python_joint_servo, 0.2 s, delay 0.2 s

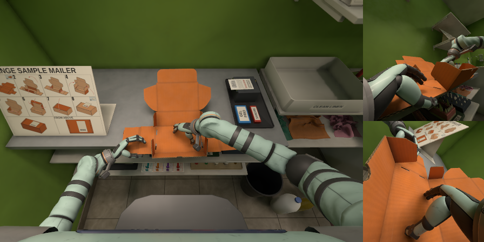R joints 33 25 -55 89 54 -57 19, 423 -9 894, 2 2 -100, 59 81 3, 81, tips 14 -6 103, 18 89 104, 3 90 106. L joints -3 19 -6 75 138 -68 -50, 366 168 899, 9 -88 -47, -79 22 -57, 45, tips 14 -8 105, 18 -66 105, 3 -66 105. Torso joints 405. Base. Head 0 54. Camera 66 1 1526, 57 0 -82, 0 -100 0
right.servo_j([0.582, 0.433, -0.958, 1.556, 0.939, -1.003, 0.331])
right.gripper.move(0.081)
right.move_thumb(0.014, -0.006, 0.103)
right.move_index(0.018, 0.089, 0.104)
right.move_middle(0.003, 0.090, 0.106)
left.servo_j([-0.060, 0.331, -0.099, 1.317, 2.416, -1.193, -0.877])
left.gripper.move(0.045)
left.move_thumb(0.014, -0.008, 0.105)
left.move_index(0.018, -0.066, 0.105)
left.move_middle(0.003, -0.066, 0.105)
torso.move(0.405)
base.move(0.000, 0.000, 0.000)
head.move(0.000, 0.951)

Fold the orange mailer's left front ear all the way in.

right.servo_j([0.586, 0.425, -0.966, 1.529, 0.947, -1.010, 0.330])
right.gripper.move(0.079)
right.move_thumb(0.017, -0.006, 0.103)
right.move_index(0.018, 0.090, 0.105)
right.move_middle(0.003, 0.083, 0.107)
left.servo_j([-0.066, 0.379, -0.136, 1.457, 2.377, -1.082, -0.693])
left.gripper.move(0.081)
left.move_thumb(0.012, 0.011, 0.104)
left.move_index(0.018, -0.087, 0.105)
left.move_middle(0.003, -0.090, 0.105)
base.move(0.000, 0.000, -0.001)
